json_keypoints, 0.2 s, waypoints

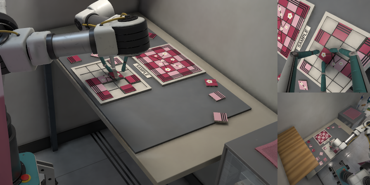R 512 26 36, 25 6 -97, -94 -20 -26, 47, tips 0 -25 199, 29 15 199, -29 15 199. Base. Camera 87 -1283 922, 30 76 -58, 94 -33 6
{"arm": {"points": [482.0, 19.5, 152.3, 543.9, 32.9, 45.0, 480.7, 19.3, 27.7], "thumb": [0.0, -24.7, 198.6], "index": [28.8, 14.9, 199.2], "middle": [-28.6, 15.0, 199.2]}, "base": [0.0, 0.0, 0.000]}

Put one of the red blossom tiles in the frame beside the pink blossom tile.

{"arm": {"points": [481.7, 19.0, 150.3, 536.7, 30.9, 41.1, 487.3, 20.4, 27.6], "thumb": [0.0, -24.9, 198.4], "index": [23.8, 13.4, 198.4], "middle": [-24.2, 14.1, 198.3]}, "base": [0.0, 0.1, 0.000]}
